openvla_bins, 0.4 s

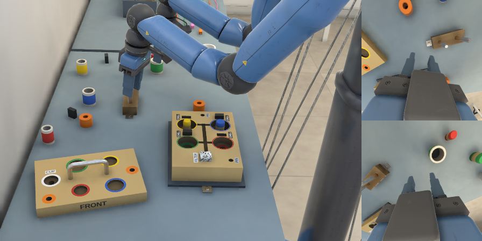R -66 -218 1630, -12 80 59, 46 -47 75, 42. L -142 -93 1391, -17 79 59, 41 -49 77, 36. Base. Camera 827, 4 -83 -56

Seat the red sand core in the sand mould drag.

110 99 193 127 162 152 113 121 105 163 126 142 130 98 128 128 128
